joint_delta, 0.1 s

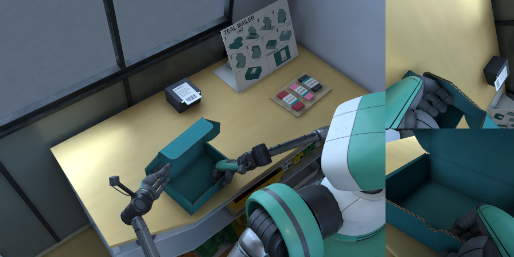R joints 60 20 -94 96 35 -39 72, 381 150 27, -24 38 -89, 87 48 -3, 0, tips 15 41 123, 21 53 124, 4 52 124, -12 50 119, -27 51 108. L joints -23 49 24 109 103 -54 84, 445 328 192, 44 -90 5, -47 -18 86, 48, tips 10 -18 123, 22 -83 126, 4 -79 125, -13 -79 122, -28 -80 110. Torso joints 300. Base. Camera -179 516 1205, 56 -26 -78, -43 -90 0

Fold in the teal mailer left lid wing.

R497499498495499502500500t499522490i499482491m501495498r501495497l500500500 L475504571458554437452499t503501501i499503500r500500500l501500500 B500500500
